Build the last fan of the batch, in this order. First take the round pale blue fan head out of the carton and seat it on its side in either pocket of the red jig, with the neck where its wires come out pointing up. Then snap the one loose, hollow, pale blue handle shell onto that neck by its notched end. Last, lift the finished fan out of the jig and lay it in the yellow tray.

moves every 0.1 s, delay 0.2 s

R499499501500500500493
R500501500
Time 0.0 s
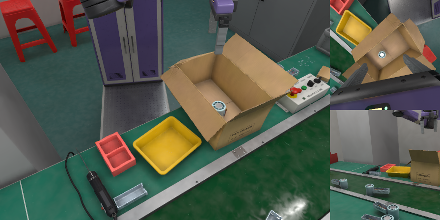C550 R545616423503600501496499600110e463567400

R502504499500501500486
R505510497500503500500
R508516495500505500494
R512523493499506501500
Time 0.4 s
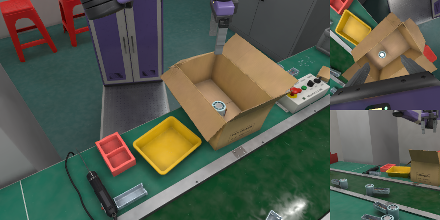C550 R546618423503600501497499600096e463568400

R515530491499508501500
R517535490499508501500
R516539490500508501497
R514541492500507500500
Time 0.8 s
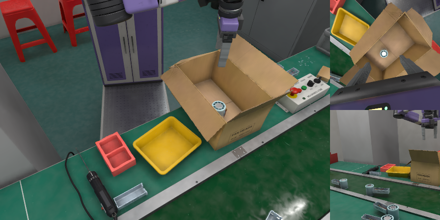C550 R552630419501600501508499600090e468572399

R511541493499506500500
R507540495499504500500
R504541497499503499500
R502539499
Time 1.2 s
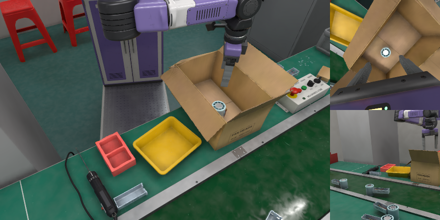C550 R558649415500600500518500598087e474581398

R500535501500500500497
R499529501500500500497
R499523501
R499517500
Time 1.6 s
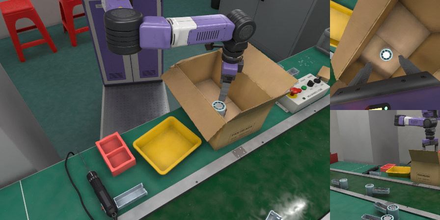C550 R559667415499600500520500598084e476590396

R500510500
R500504500
R499501501
R499499501
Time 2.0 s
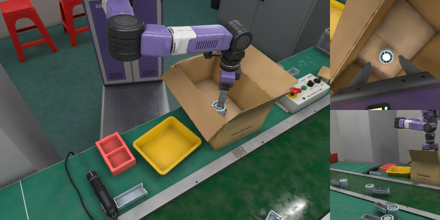C550 R559674414500600500520500598084e476595396

hold
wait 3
R499497501
hold
hold
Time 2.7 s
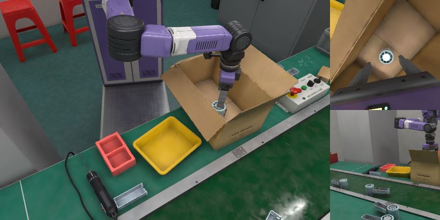C550 R559674415500600500520500598084e476595396

R499499500
R499501500
R499505501500500500496
R500512501
R501517501500500500494
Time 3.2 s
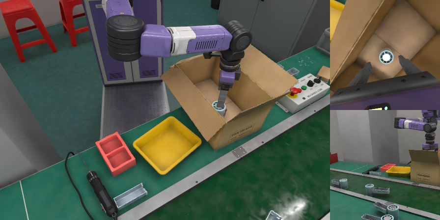C550 R558674415500600500520500598084e476595396

R501522501
R501524502e503518500
R500523502
R500519502
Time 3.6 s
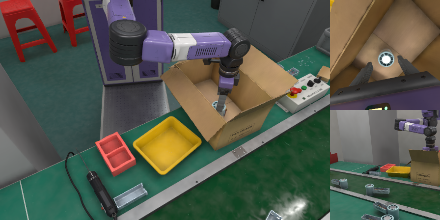C550 R559682415500600500520500598078e477599396

R500513501
R500508501
hold
hold
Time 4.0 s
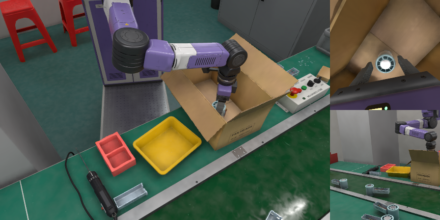C550 R559691415500600500520500598078e478606396

R499498500500500500462
hold
hold
hold
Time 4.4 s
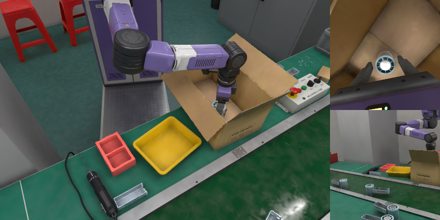C550 R559692415500600500520500598078e478606396

hold
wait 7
R500496501
R500493501500499500500
R500494500500491500500
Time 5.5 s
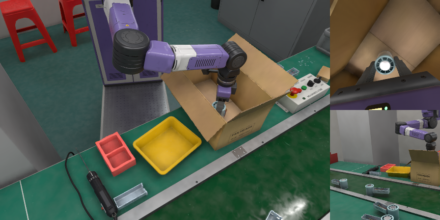C550 R559692415500600500520500598056e478606396

R499497500500482500500
R499498501500471499500
R499498501500462499500
R499499500500459500500
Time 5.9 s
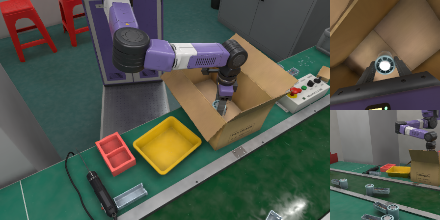C550 R559690415500600500500500600056e478605396

R500499500500459500500
R500498501500459500500
R499498501500458500500
R499498501500458500500
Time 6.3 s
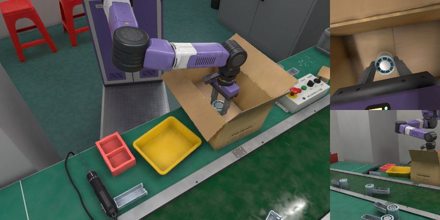C550 R559691415500600500441500581056e478604396

R500498500500458500500
R500499500500458500500
R499499500500459500500
R499498501500459500500
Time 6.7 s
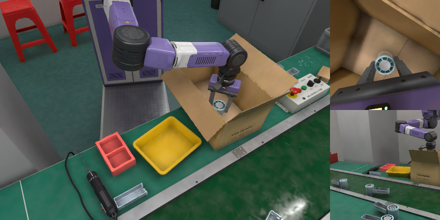C550 R559690415500600500404500529056e478603396

R499498501500460500500
R499499500500467500500
R499499500500476500500
R499500500500488500500
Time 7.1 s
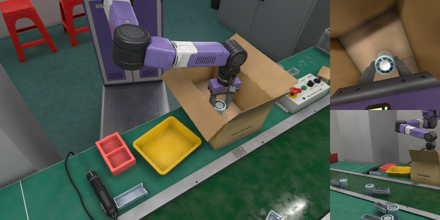C550 R559691415500600500405500469056e479603396

R500502501500496500500
R500502501
R500501500500500500522
hold
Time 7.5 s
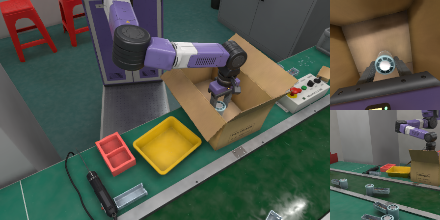C550 R559692415500600500412500453056e479603396

R499499501
hold
hold
hold
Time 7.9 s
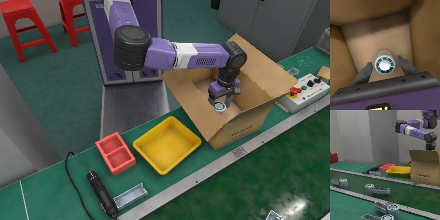C550 R559692415500600500412500453078e479603396

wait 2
R500498500498500499500
R500498500496500497500
R499499500493500496500
R499500500490500495500
R500500501487500494500
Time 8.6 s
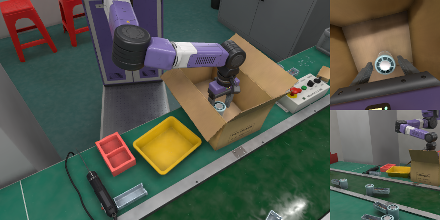C550 R559692415502600497412500453078e478603396

R500499500485500492500e500496500
R500499500484500492500
R499499500485500492500
R500499501485500492500
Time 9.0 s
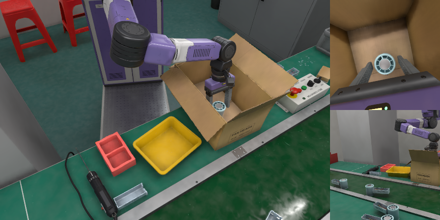C550 R559692415511597479412500453078e478600396

R500498501485500492500
R500498501486500493500
R499498500489500494500
R499498501492500496500
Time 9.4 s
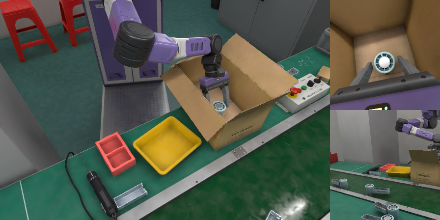C550 R560693415523587457412500453078e481601397

R499498501495500497500
hold
R499499500499500500500
hold
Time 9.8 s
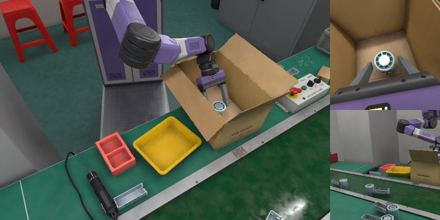C550 R560692415529579446412500453078e485603398

hold
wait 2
R500498500500500500462
hold
hold
